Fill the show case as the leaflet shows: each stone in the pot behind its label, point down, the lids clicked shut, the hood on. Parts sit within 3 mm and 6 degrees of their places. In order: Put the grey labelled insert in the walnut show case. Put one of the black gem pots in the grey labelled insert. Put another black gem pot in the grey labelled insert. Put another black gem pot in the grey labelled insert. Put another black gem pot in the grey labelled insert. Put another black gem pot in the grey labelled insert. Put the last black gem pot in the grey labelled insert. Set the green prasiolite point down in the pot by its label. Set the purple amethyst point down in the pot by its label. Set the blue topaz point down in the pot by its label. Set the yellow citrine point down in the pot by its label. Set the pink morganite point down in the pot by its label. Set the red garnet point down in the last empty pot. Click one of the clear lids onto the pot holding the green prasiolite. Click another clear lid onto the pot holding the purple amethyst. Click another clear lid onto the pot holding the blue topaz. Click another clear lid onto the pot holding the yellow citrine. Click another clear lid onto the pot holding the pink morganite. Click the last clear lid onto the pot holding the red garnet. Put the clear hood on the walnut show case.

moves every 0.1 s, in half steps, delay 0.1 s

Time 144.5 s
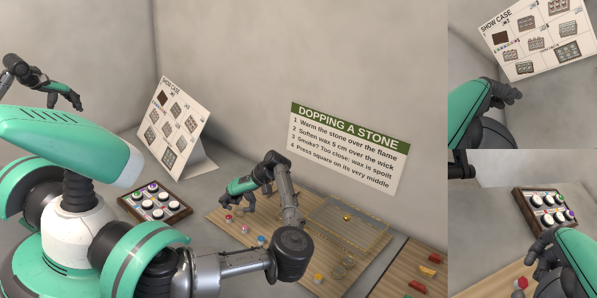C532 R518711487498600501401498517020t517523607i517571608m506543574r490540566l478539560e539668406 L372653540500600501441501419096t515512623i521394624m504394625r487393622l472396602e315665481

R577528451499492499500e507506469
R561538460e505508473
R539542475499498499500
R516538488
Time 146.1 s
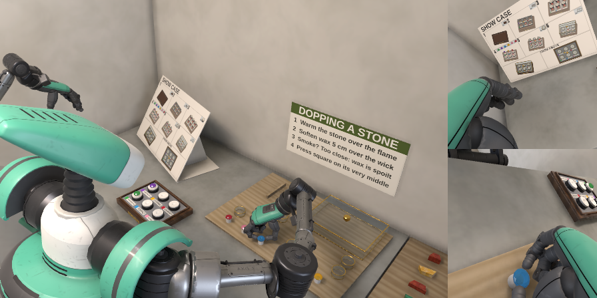C532 R534729477499600500401499511012t518527607i518565608m506543574r490540566l478539560e540674398 L373653540500600501441501419096t515512623i521394624m504394625r487393622l472396602e315665481

Rt500502500i500499500
Rt500503500
Rt500500499i500498499
Rt500502499i501495498m500500498r500500498l500500498
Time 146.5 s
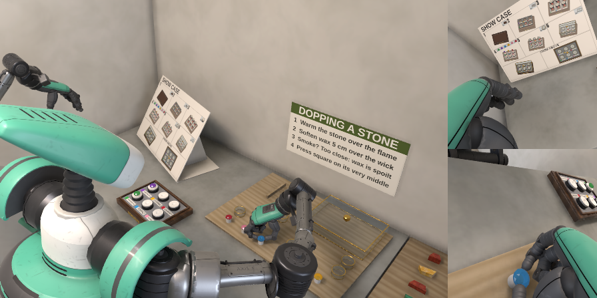C532 R534729477499600500401499511009t517529607i518564608m506543574r490540566l478539560e540674398 L372653540500600501441501419096t515512623i521394624m504394625r487393622l472396602e315665481

Rt500502498i501494497m500500497r500500497l501500497
Ri501494498m500500497
Ri501495498m500500497r500500497l501501497
Rt500503499m500500497r500500497
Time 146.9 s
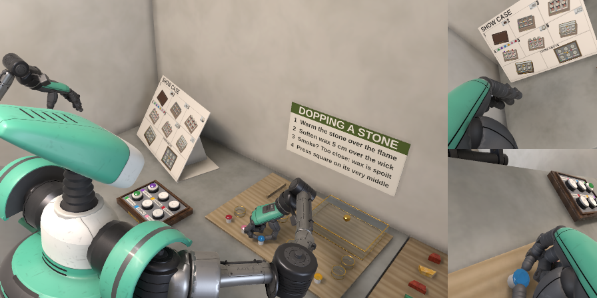C532 R534729477499600500401499511009t517529606i518563608m506544571r490540563l479539557e540674398 L372653540500600501441501419096t515512623i521394624m504394625r487393622l472396602e315665481

Rm500500497r500500497l500500498
R500498500m500500497r500500497l500500498
R500484500
R500466500m500501497r500501498l500501498
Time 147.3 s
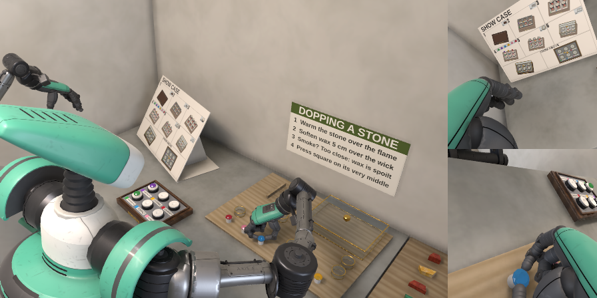C532 R534729477499600500401499511009t517529607i518563608m506544567r491540560l479540554e540674398 L372653540500600501441501419096t515512623i521394624m504394625r487393622l472396602e315665481

R494446503
R484436506
R460440515r499501499l500501499e501478504
R434452525e499480514
